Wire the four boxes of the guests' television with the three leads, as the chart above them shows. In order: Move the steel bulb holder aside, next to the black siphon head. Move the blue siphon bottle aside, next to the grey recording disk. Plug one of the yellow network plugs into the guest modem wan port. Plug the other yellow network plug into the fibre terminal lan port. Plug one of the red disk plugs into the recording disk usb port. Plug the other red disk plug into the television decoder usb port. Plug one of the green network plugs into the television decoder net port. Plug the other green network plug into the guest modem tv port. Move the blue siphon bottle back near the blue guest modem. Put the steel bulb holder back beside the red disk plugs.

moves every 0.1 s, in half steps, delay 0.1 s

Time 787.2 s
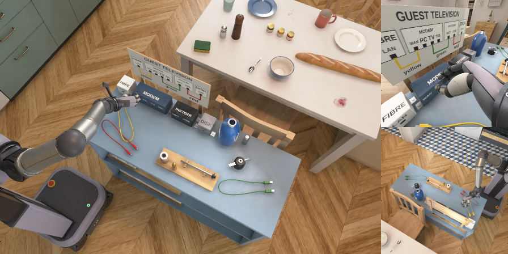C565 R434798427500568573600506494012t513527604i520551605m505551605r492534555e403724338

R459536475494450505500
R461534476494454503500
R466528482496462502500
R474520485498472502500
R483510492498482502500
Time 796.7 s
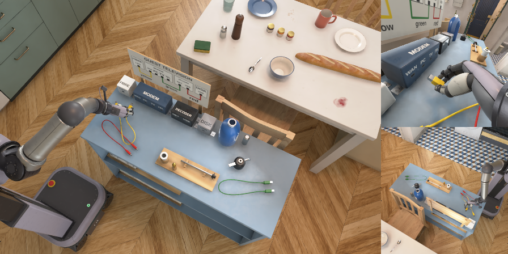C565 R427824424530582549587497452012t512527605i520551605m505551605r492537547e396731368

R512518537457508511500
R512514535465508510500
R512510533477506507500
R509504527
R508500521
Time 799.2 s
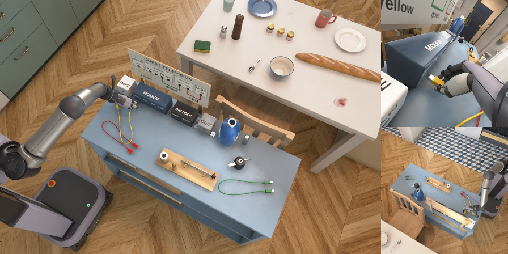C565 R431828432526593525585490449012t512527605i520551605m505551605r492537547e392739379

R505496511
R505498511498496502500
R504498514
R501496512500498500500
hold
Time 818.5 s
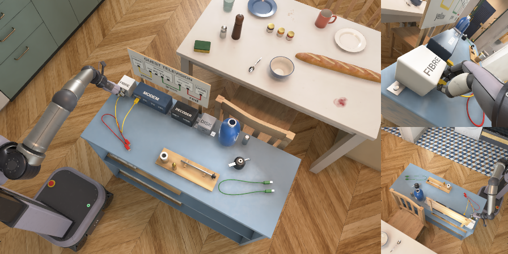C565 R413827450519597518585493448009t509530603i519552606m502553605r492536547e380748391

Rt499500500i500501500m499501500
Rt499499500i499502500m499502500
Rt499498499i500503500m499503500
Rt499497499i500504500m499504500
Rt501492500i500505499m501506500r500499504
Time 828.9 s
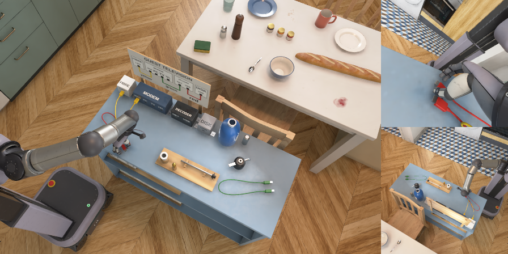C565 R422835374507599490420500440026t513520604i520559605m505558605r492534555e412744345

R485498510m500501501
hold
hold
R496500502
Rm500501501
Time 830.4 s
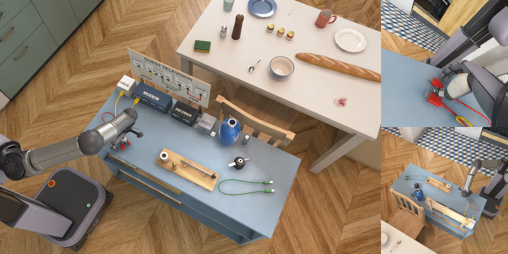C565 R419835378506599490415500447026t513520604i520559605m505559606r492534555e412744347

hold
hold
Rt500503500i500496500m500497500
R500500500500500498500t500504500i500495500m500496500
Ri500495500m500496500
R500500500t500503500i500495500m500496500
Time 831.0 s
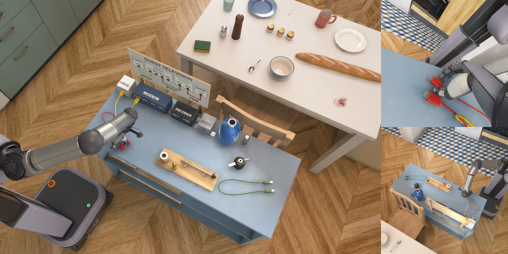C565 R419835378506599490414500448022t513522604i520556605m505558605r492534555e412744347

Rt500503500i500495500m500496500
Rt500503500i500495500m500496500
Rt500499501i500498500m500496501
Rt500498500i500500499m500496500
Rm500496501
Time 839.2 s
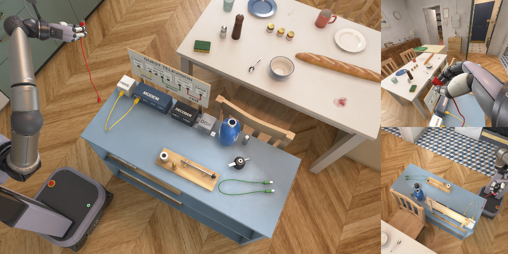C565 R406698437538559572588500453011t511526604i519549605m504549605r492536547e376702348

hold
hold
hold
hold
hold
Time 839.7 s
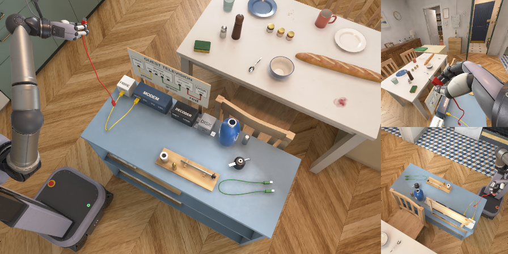C565 R407698438538558572588500453011t511526604i519549605m504549605r492536547e376702349

hold
hold
hold
hold
hold
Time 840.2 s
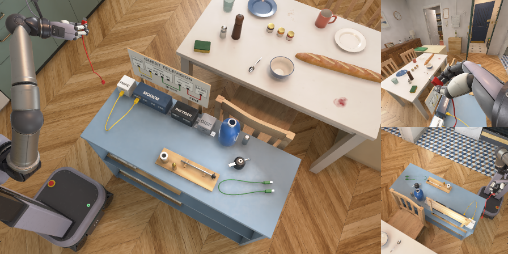C565 R407698438538558572588500453011t511526604i519549605m504549605r492536547e376702349

hold
hold
Rt503518494i498490496
hold
hold
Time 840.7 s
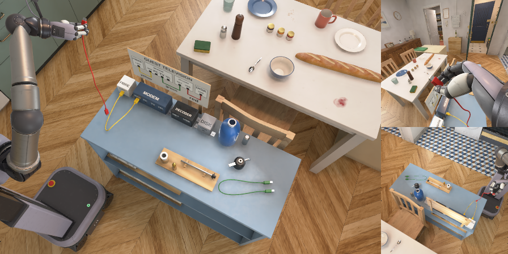C565 R407698438538558572588500453011t511526604i519549605m504549605r492536547e376702349

hold
hold
hold
hold
hold
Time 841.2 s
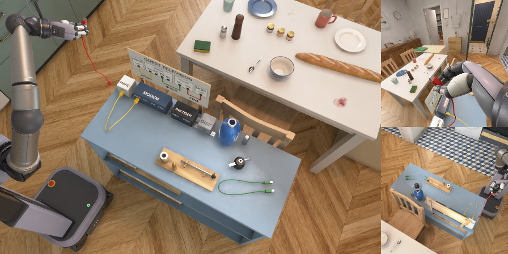C565 R407698438538558572588500453011t512526604i519549605m504549605r492536547e376702349

hold
hold
hold
hold
hold
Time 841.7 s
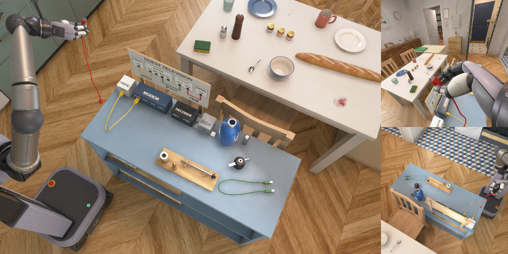C565 R407698438538558572588500453011t512526604i519549605m504549605r492536547e376702349

hold
hold
hold
hold
hold
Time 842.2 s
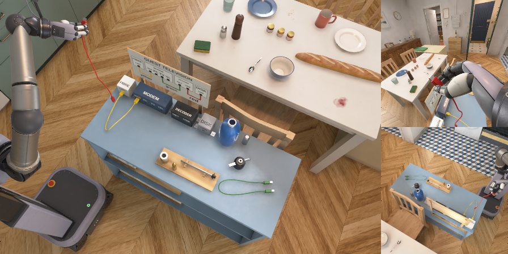C565 R407698438538558572588500453011t512526604i519549605m504549605r492536547e376702349

hold
hold
hold
hold
hold
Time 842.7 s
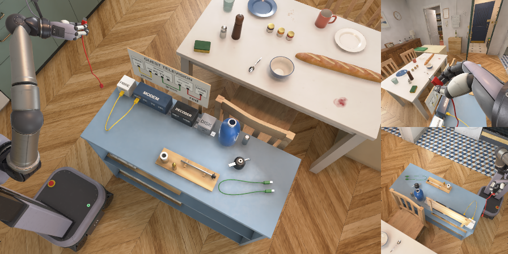C565 R407698438538558572588500453011t512526604i519549605m504549605r492536547e376702349

hold
hold
hold
hold
hold
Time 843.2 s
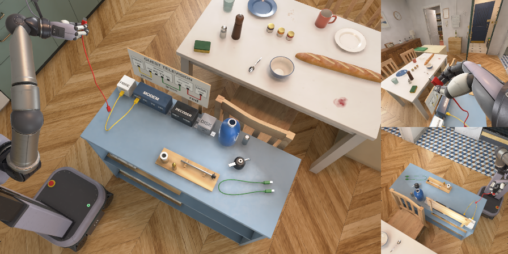C565 R407698438538558572588500453011t512526604i519549605m504549605r492536547e376702349

hold
hold
hold
hold
hold
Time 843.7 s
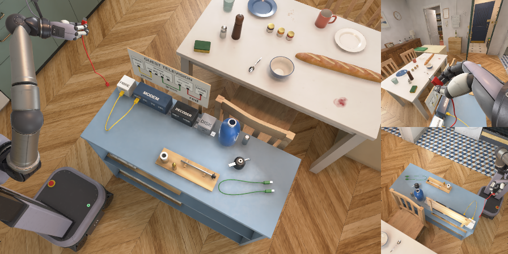C565 R407698438538558572588500453011t512526604i519549605m504549605r492536547e376702349

hold
hold
hold
hold
Rt501518494i499489495
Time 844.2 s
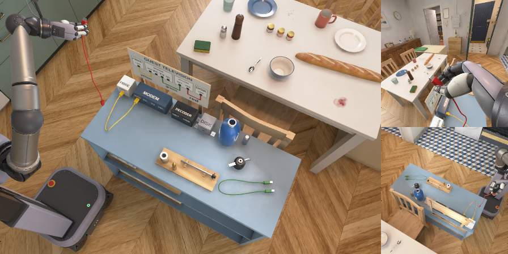C565 R407698438538558572588500453011t512526604i519549605m504549605r492536547e376702349

hold
hold
hold
hold
hold
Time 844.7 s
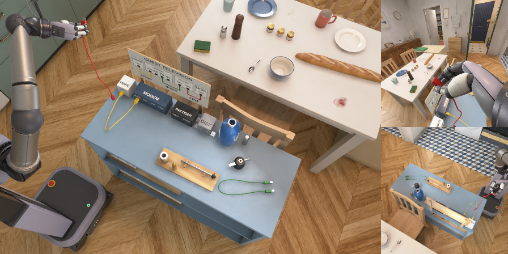C565 R407698438538558572588500453011t511525604i519548604m504549605r492536547e376702349

hold
hold
hold
hold
Rt504519493
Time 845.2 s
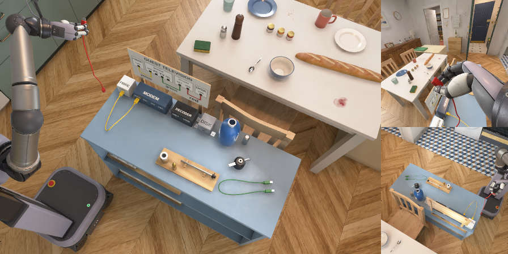C565 R407698438538558572588500453011t511525604i519548604m504549605r492536547e376702349

hold
hold
hold
B500496500
B500488500
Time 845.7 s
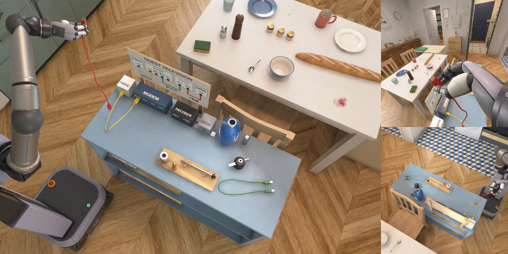C565 R407698438538558572588500453011t512525604i519548604m504549605r492536547e376702349

B500476500
B501465500
R507500495 B501454500
B501446500
B501439501
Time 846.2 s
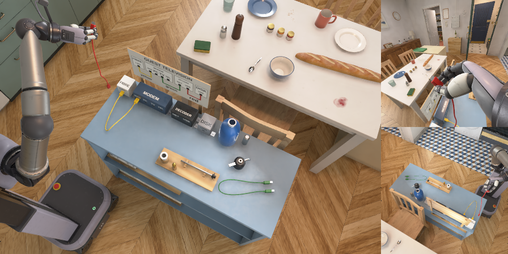C565 R418698432538558572588500453011t512525604i519548604m504549605r492536547e388702343

B501434501
B501430500
B501429500
B501430500
B501433500
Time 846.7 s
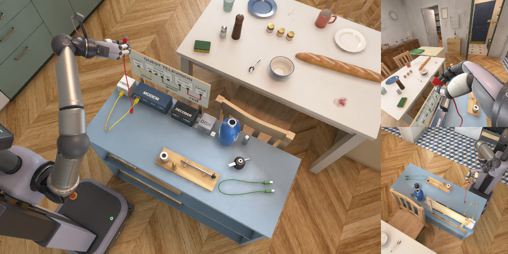C565 R448698416538558572588500453011t512525604i519548604m504549605r492536547e418702327

B501437500
B501444501
B501452501
B500462500
B500473500
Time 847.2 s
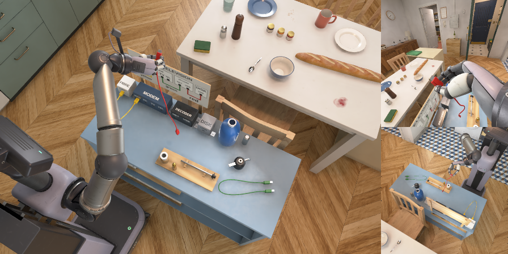C565 R476698402537558572589500454011t512525604i519548604m504549605r492536547e445702313

B500485500
hold
hold
hold
hold
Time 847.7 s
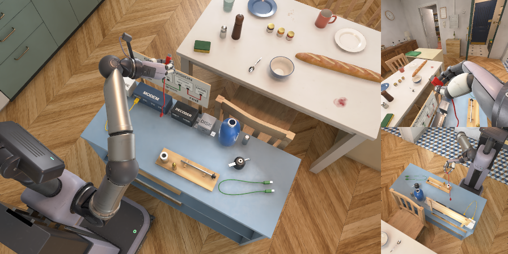C565 R482698399538558572589500454011t512525604i519548604m504549605r492536547e452702310

hold
hold
hold
hold
hold
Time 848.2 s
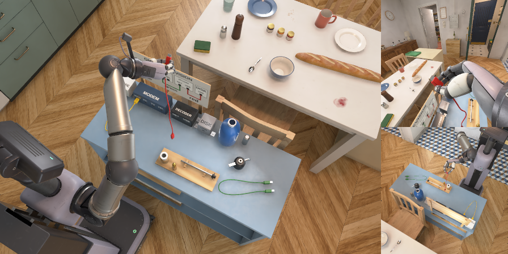C565 R482698399538558572589500454011t512525604i519548604m504549605r492536547e452702310

R496498500
hold
hold
hold
hold
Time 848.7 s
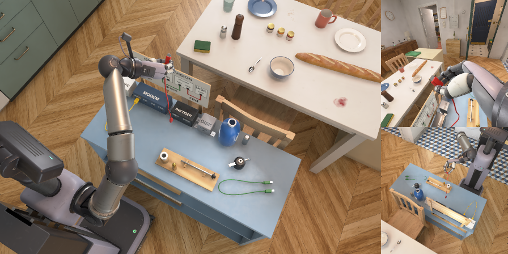C565 R482698399538558572589500454011t512525604i519548604m504549605r492536547e452702310

hold
hold
hold
hold
hold
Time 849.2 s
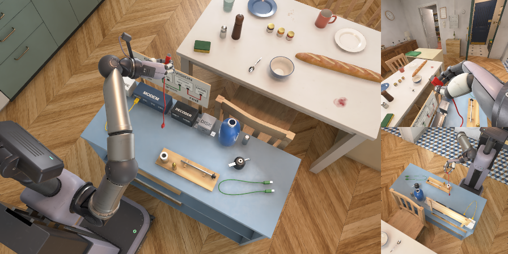C565 R482698399538558572589500454011t512525604i519548604m504549605r492536547e452702310

hold
hold
hold
hold
hold
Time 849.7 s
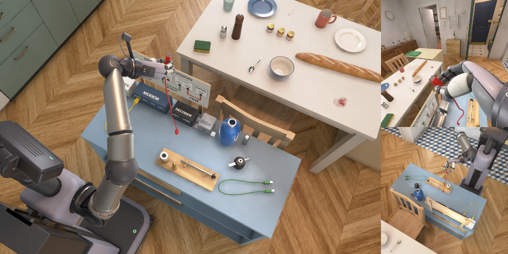C565 R482698399538558572589500454011t512525604i519548604m504549605r492536547e452702310

hold
hold
R498512504498500500500
R499528508496500502500
R502554516492500503500
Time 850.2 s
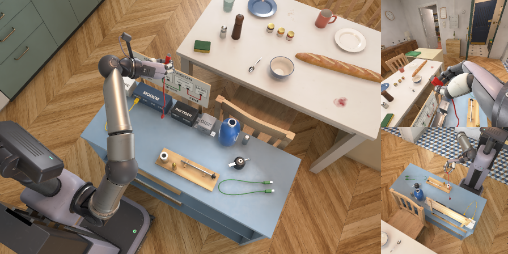C565 R482698399538559572589500454011t512525604i519548604m504549605r492536547e452702310

R502578520491500505500
R502600520491500505500
R497614512491500505500
R487616495493500505500
R475610475494500505500
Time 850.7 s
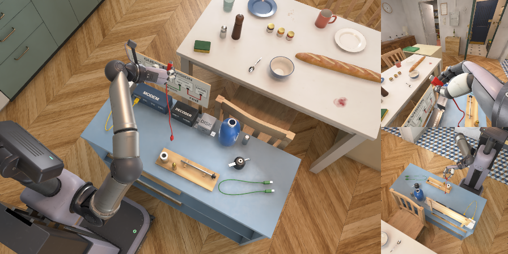C565 R483714402536563568589500454011t512525604i519548604m504549605r492536547e455705311

R458600452494500503500
R446590436
R435584425496500502500e529510456
R432582419496500502500e532514460
R437582423496500502500t504519494e529516469
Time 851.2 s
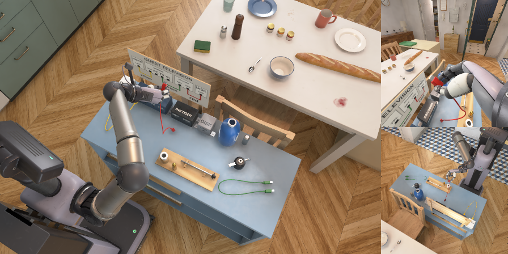C565 R475734394535566566589500454011t512525604i519548604m504549605r492536547e460706304

R446588430496500502500
R459600444494500503500
R475612459
R493626475494502503500
R505636487494502503500
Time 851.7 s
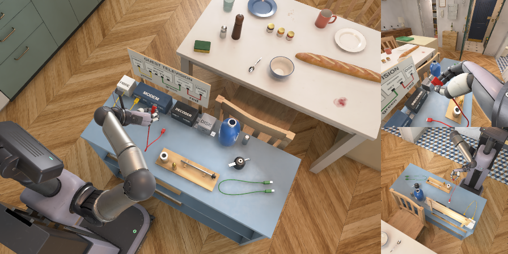C565 R466753381534568565589500454011t513525604i519548604m504548604r492536547e465709300

R513640494493500505500
R518640498
R530634497494500505500
R546628497494500503500
R568616496494500503500e531544529
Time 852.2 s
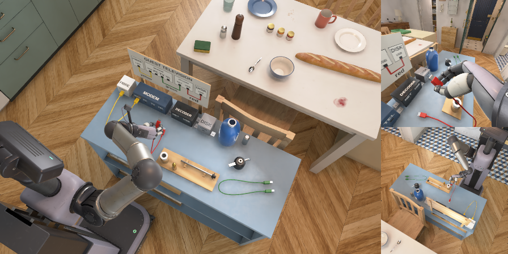C565 R468780379533571562588500453011t513525604i519548604m504548604r492536547e469714309

R584606498494500503500
R598598497494500503500
R604596498494500503500
R608594498
R608592498496500502500
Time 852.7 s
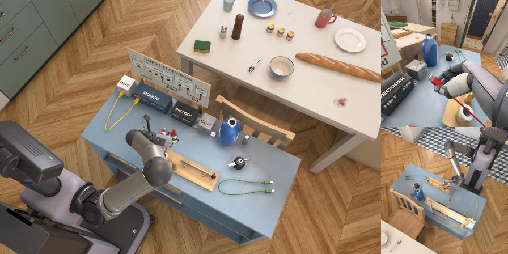C565 R485802379531574560588500453011t513525604i519548604m504548604r492536547e476724313

R602588498496500502500t502519493m501494497
R595578499496500502500
R574562500
R554544500498500500500
R530526499
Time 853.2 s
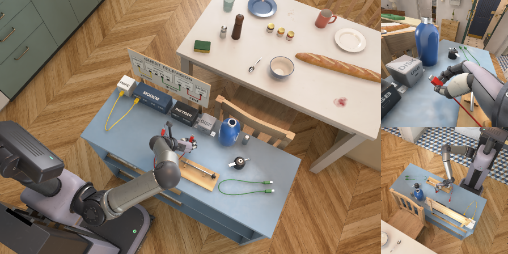C565 R505819378530576557588501453011t513525604i519548604m506549604r492536547e482734314

hold
hold
R500498500
hold
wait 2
R495488494498500500500
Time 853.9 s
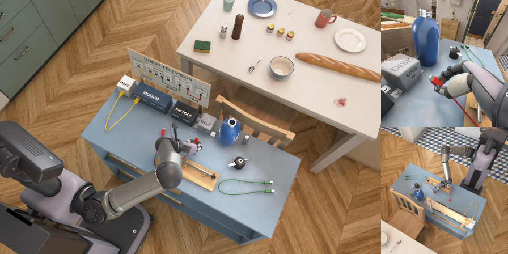C565 R509823378530576557588500453011t513525604i519548604m506549604r492536547e483736314

R491474489
R486452480494500503500
R480432470492500503500
R478416464490500503500
R475408459491500505500
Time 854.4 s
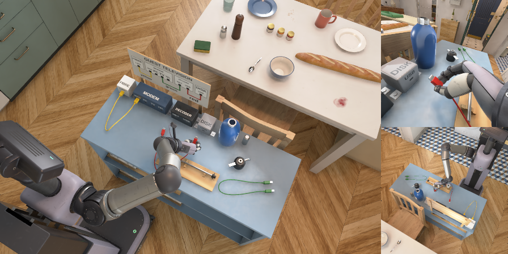C565 R507815375529578555588500453011t513525604i519548604m506549604r492536547e482732310

R467408461491500505500e483454425
R457412463489500505500
R444420470487500506500
R433426477485500506500
R424432483485500508500
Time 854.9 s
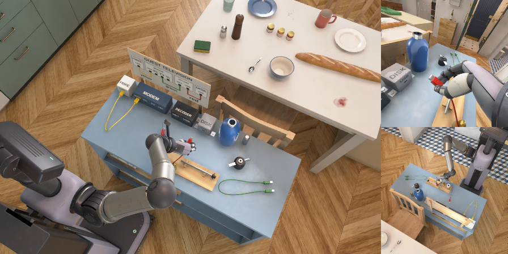C565 R500798367526583549588500453011t513525604i519548604m506549604r492536547e479723297

R424440485487500508500
R434452489489500507500
R451464492491500505500
R469478495
hold
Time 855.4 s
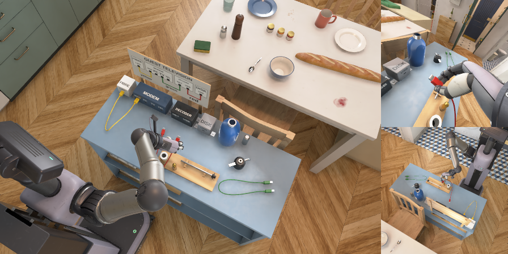C565 R487788365522588542588500453011t513525604i519548604m506549604r492536547e473716294

hold
hold
hold
R485498510500502500500
R470500518500504500500
R443500533500508500500
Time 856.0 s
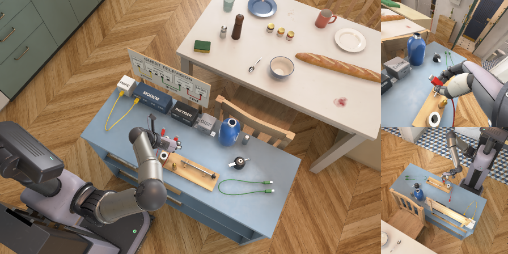C565 R485787365522588541588500453011t513525604i519548604m506549604r492536547e472715294

R421498547500512500500
R400498558500514500500
R391500565500516500500
R397510568500514500500
R411522571500514500500
